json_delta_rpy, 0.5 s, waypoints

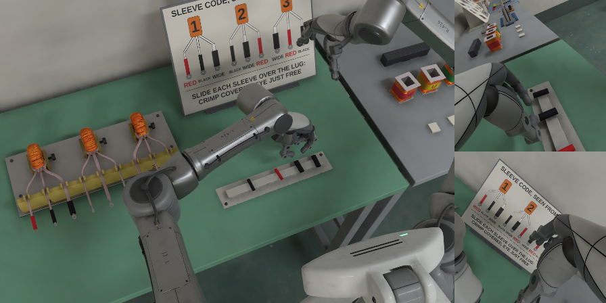R 599 -314 306, 0 0 -100, 100 0 0, 104, tips 9 -10 133, 25 112 135, 7 113 135, -11 113 131. L 515 -255 49, -26 2 -96, 4 100 1, 8, tips 17 -34 122, 18 -69 124, 7 -47 80, -11 -43 71. Base. Camera 8 316 1211, 44 -30 -85, -49 -87 6

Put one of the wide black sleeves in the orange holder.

{"right": {"position": {"x": 0.1, "y": 0.1, "z": 0.0}, "rotation": {"roll": 0.1, "pitch": 0.0, "yaw": 0.0}}, "left": {"position": {"x": -21.5, "y": 2.2, "z": -27.7}, "rotation": {"roll": -0.1, "pitch": -0.1, "yaw": 0.0}, "thumb": {"thumb_x": 0.0, "thumb_y": -1.0, "thumb_z": 0.0}, "index": {"index_x": 0.0, "index_y": 2.0, "index_z": 0.0}, "middle": {"middle_x": 0.0, "middle_y": -0.1, "middle_z": 0.2}, "ring": {"ring_x": 0.0, "ring_y": 0.1, "ring_z": -0.5}}}
